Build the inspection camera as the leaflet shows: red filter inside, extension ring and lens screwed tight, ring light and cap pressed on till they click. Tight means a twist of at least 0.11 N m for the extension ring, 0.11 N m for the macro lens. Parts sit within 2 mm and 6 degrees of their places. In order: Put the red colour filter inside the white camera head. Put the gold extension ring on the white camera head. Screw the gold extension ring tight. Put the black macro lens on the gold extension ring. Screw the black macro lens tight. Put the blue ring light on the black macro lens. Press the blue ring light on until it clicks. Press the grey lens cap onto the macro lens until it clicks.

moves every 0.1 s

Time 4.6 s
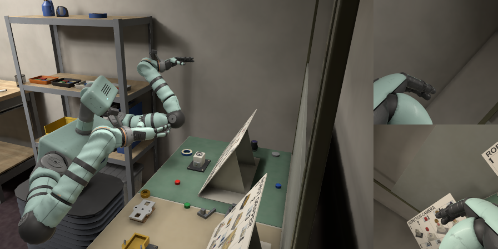C522 R470591482525496597595522476081t513490603i518589604m503590605e395637408 L499562607591496460460506409081t513510603i518411604m503410605e483621571

R499499501 L499499501
R498496501 L498497501
R497491502e499493501 L497492502e495495492
R497486502500500499500e496487502 L496486502500500499500e491488486
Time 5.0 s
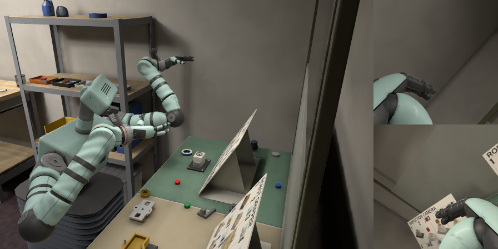C522 R470589483525496597595522476081t513490603i518589604m503590605e395635408 L498560607591496459460506409081t513510603i518411604m503410605e482619569

R496482501e494482503 L494482502e489486488
R497479501e495480504 L496479502e488485490
R498474502e495475505 L498475501e487482491
R499473502499500500500e496473505 L499473501499500500500e487480491
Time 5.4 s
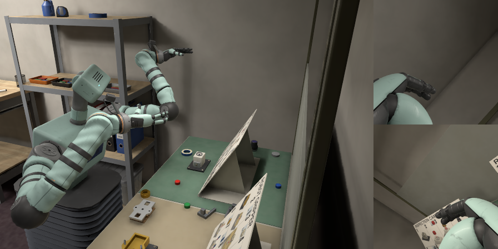C522 R468579483525495597595521477081t513490603i518589604m503590605e392625410 L497550607591495459460506409081t513510603i518411604m503410605e476609564

R499478501e496478505 L499477501e489484494
R500479500e495479504 L499479501e490486496
R500478500e495478504 L500479501e490486496
R499478501e496478504 L499479501e490485495
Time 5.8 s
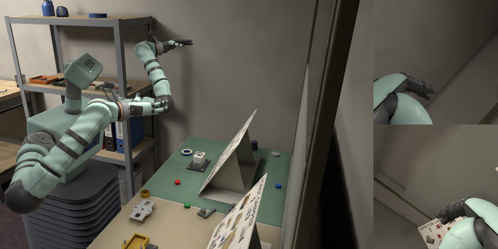C522 R469569483525496597595521477081t513490603i518589604m503590605e390614412 L497540607591495459460506409081t513510603i518411604m503410605e471600562

R499480501e496481504 L499480501e491486496
R499480501e497480504 L500480501e491486497
R500479501e497480504 L500480501e491485497
R500481501e497481504 L499481501e491486497
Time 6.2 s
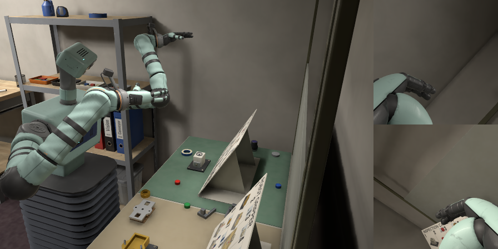C522 R469561483525496597595521477081t513490603i518589604m503590605e388605413 L497532607591495459460506409081t513510603i518411604m503410605e467592560

R499479501e497480504 L499480501e491485497
R499479501e497480504 L499480501e491484497
R499479501e497480504 L500479501e491484497
R500479501e497479504 L500479501e491483497
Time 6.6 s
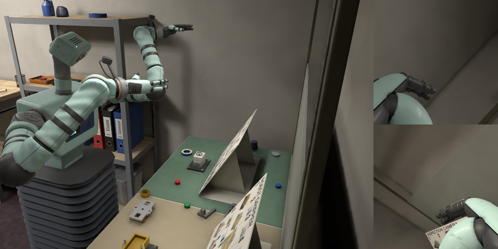C522 R469552483525496597595521477081t513490603i518589604m503590605e386596415 L497523607591495459460506409081t513510603i518411604m503410605e463584559

R500478501e497477504 L500478500e490481496
R500477501e498477504 L500477501e490480496
R500478501e498478504 L500477501e491479496
R500479501e498479503 L500479501e491481496
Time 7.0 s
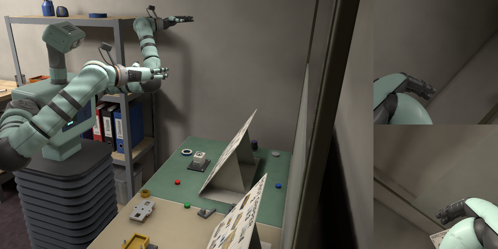C522 R469543483525496597595521477081t513490603i518589604m503590605e385586417 L498513607591495459460506409081t513510603i518411604m503410605e458574557

R500479501e498479503 L500480500500500501500e491481496
R500478500e499478503 L500479501e490478495
R500480501501500501500e499479503 L500479501e491479494
R500484501e499482502 L500483501e491483495
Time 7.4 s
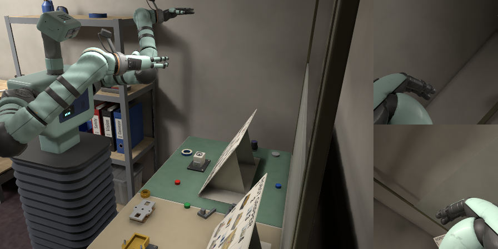C522 R469534483525495597595522477081t513490603i518589604m503590605e383576418 L498505607591496459459506409081t513510603i518411604m503410605e454564555

R500487501e498485502 L500488501e492486493
R500492501e499490501 L500492501e491490493
Re500497501 L500497501e496495495
Le498500497
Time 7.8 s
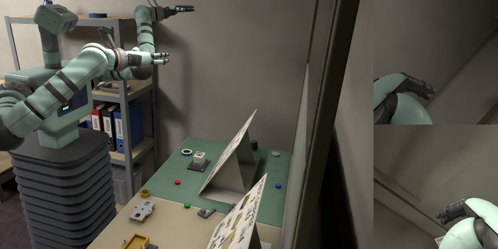C522 R470532482525495597595522477081t513490603i518589604m503590605e382572418 L498503607591496459460506409081t513510603i518411604m503410605e451559552

R500498501
hold
hold
B500501498
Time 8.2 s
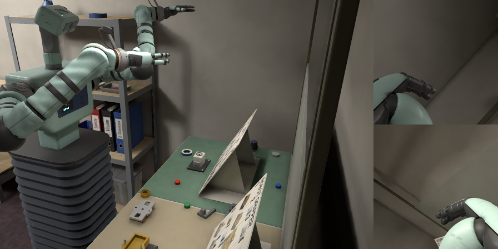C522 R470532482525495597595522477081t513490603i518589604m503590605e383572418 L499503606591496459460506409081t513510603i518411604m503410605e451559552

B500507490
B499517477
L501499505500500500500 B499527463
B499536450
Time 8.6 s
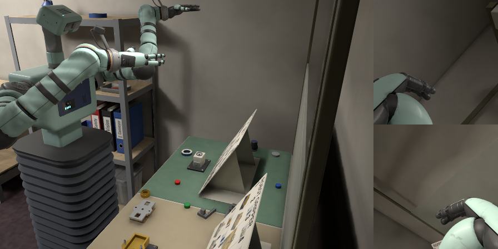C522 R466532480533495594592522469081t513490603i518589604m503590605e377572424 L506502601587496452452506413081t513510603i518411604m503410605e453559553

B499543440
B499548433
B499551429
B500551429
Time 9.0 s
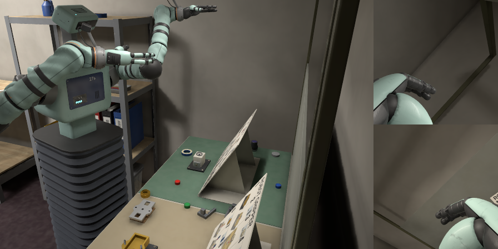C522 R459532482552496586584522450081t513490603i518589604m503590605e360572443 L522503593576496435435506424081t513510603i518411604m503410605e460559554

B500549431
B499546437
B499540445
B499531457
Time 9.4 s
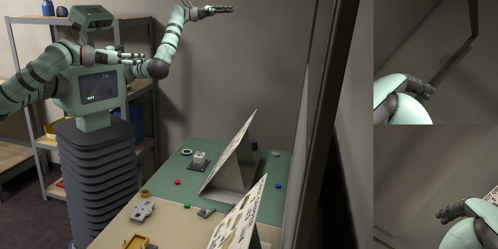C522 R454532483566496575573522436081t513490603i518589604m503590605e347572463 L536503580563496422422506437081t513510603i518411604m503410605e467559553

L496497500 B499521470
B500511485
hold
hold
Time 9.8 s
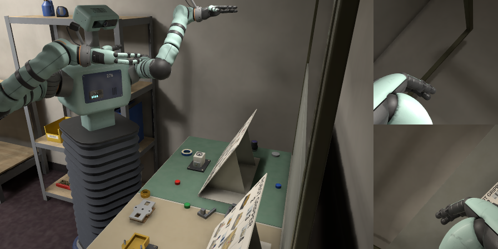C522 R452532483569495572571522433081t513490603i518589604m503590605e344572470 L538503577559496420420506441081t513510603i518411604m503410605e469559552

hold
hold
hold
hold
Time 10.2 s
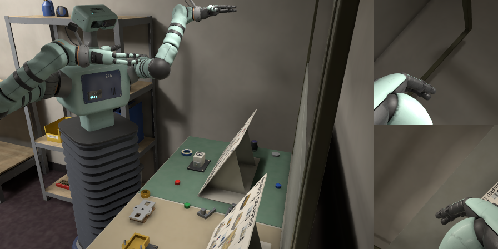C522 R451532483569495572571522433081t513490603i518589604m503590605e344572470 L537503577559496420420506440081t513510603i518411604m503410605e469559553

hold
hold
hold
hold
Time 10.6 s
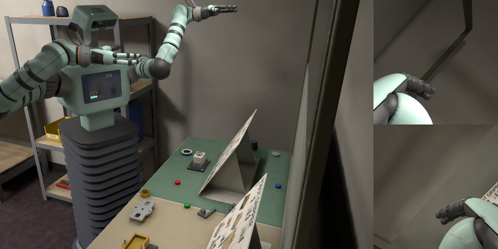C522 R451532483569495572571522433081t513490603i518589604m503590605e344572470 L537503576559496420420506440081t513510603i518411604m503410605e469559553

Lm500501500
Li498500500m500516499
Li497500500m500537488
Li496500500m501547468
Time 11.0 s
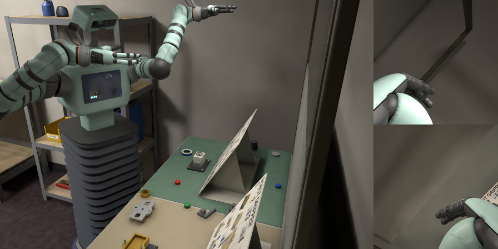C522 R451532483569495572571522433081t513490603i518589604m503590605e344572470 L537503577559496420420506440073t513510603i516411604m503439599e469559553

Li497500500m502535463
hold
Li499500500
Lm500501494
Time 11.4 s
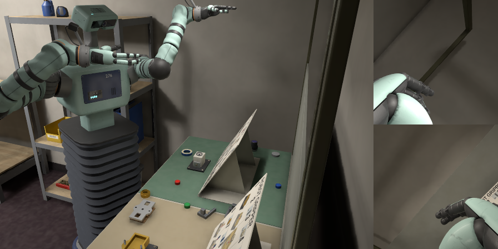C522 R451532483569495572571522433081t513490603i518589604m503590605e344572470 L537503577559496420420506440060t513510603i513411604m505464566e469559553

Li500501500m500500496
L499506499501499499500t500494501i500506501e503515499
L497516494503497498500t500489501i500511501e509536500
L495527487506495497500t500488501i500515501e511555503
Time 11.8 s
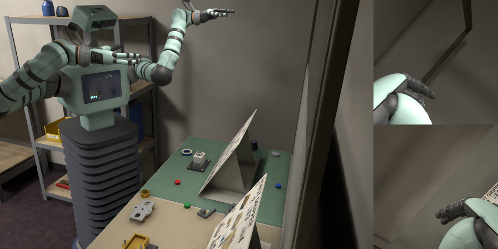C522 R451532483569495572571522433081t513490603i518589604m503590605e344572470 L536508574562497422422510438048t513503604i513420605m505464563e471566552

L493536481508495496500t500488500i500513500e511569509
L492542476510497496500t500488500i500505500e513576519
L491545474511498496500t500495500i500505500e515577530
L491546474511500497500t500495500e514572538
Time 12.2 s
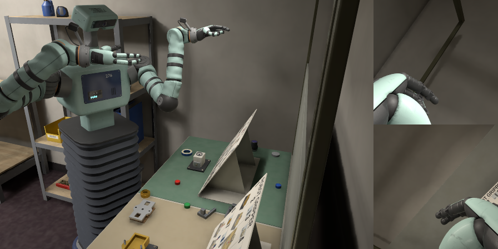C522 R451532482569495572571522433081t513490603i518589604m503590605e344572470 L533527563567505426427524436032t513492605i513430605m505464563e476597560

L491547474511502498500t500496500i500506500m500500499e514563545
L491547474511503498500t501482497i501518497m500500497e512554549
L491548475511504499500t500498500i500503500m500500499e509545549
L490549476510506501500t500503500i500495500m500500501e508536549
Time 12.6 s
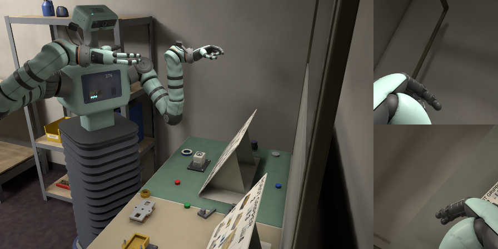C522 R451532483569495572571522433081t513490603i518589604m503590605e344572470 L529548552565516425426535443018t513483604i513440605m505464561e481621580

L489549477510506502500i499490501e502530543
L489549479510506502500e493527534
L489550480510506503500e491523531
L488550482510506504500e489521529
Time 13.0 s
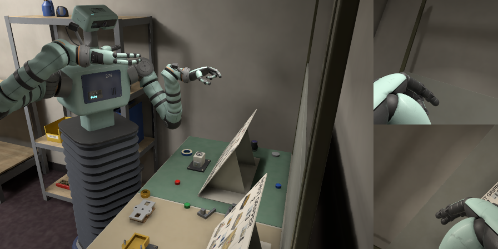C522 R451532483569495572571522433081t513490603i518589604m503590605e344572470 L524571542558529424420540455028t513488604i513433605m505464563e479634597

L487550484509507505500e486519526
L487550486508507506500e484518524
L486550487508506506500e484515522
L485550489508506506500e484513522
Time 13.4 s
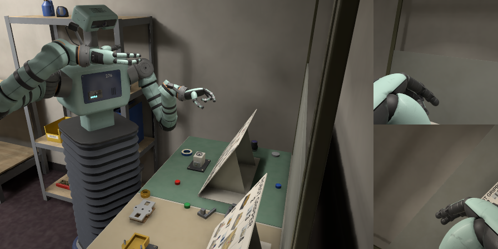C522 R451532483569495572571522433081t513490603i518589604m503590605e344572470 L518594535548543424414538467028t513488604i513432605m505464563e472641608

L485551490508506507500e485512521
L484551492508506508500e485510520
L483550494507506508500e485509519
L483550496507506508500e485508519
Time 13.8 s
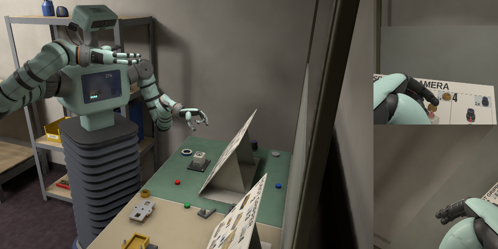C522 R451532483569495572571522433081t513490603i518589604m503590605e344572470 L510618531536556425407531479028t513488604i513432605m505464563e465646617

L482550497507506509500e486507517
L480549498507505509500e486505516
L480550499507505510500e487504515
L479550501506505510500e487504514
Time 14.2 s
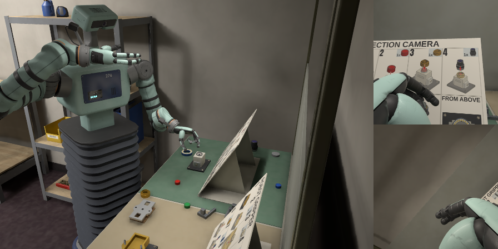C522 R451532483569495572571522433081t513490603i518589604m503590605e344572470 L501641530522567429403520489028t513488604i513432605m505464563e459649624

L478549503506504510500e487504513
L478545503506504510500e488502511
L479541504506503510500e490501509
L481536505505503509500
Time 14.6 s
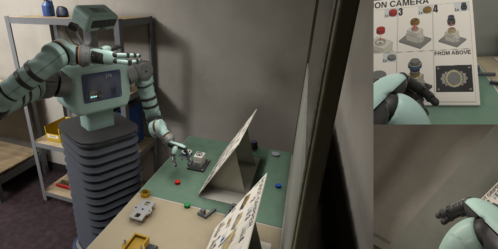C522 R451532483569495572571522433081t513490603i518589604m503590605e344572470 L492661532508576435400506495028t513488604i513432605m505464563e454650630

L484531504504502507500
L490519503502501505500
L496507502501501503500
hold
